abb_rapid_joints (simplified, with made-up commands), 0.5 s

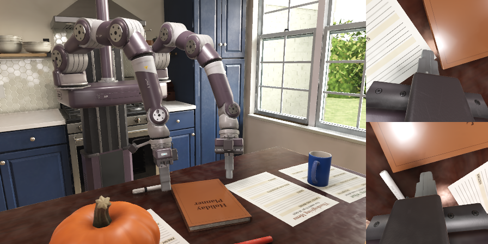R joints -20 59 23 81 -48 9 1, 493 -57 40, 21 -4 -98, 89 -40 21, 0. L joints 4 56 42 56 68 20 -119, 563 153 42, 31 -30 -90, -77 -64 -5, 0. Torso joints 927. Camera 1151 -475 421, -78 58 -22, 60 80 -2
T_ROB_R: MoveAbsJ [-20.1,59.3,22.8,81.4,-48.1,8.7,1.0], v10, fine, tool0;
T_ROB_R: g_MoveTo 0.0;
T_ROB_L: MoveAbsJ [4.2,55.6,42.5,56.1,68.4,20.4,-119.3], v10, fine, tool0;
T_ROB_L: g_MoveTo 0.0;
Set_torso [927.0];

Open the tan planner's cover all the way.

T_ROB_R: MoveAbsJ [-21.0,64.9,21.7,76.6,-47.5,8.9,0.8], v60, fine, tool0;
T_ROB_L: MoveAbsJ [3.3,59.4,43.5,51.9,70.5,20.4,-120.5], v50, fine, tool0;
T_ROB_L: g_MoveTo 0.4;
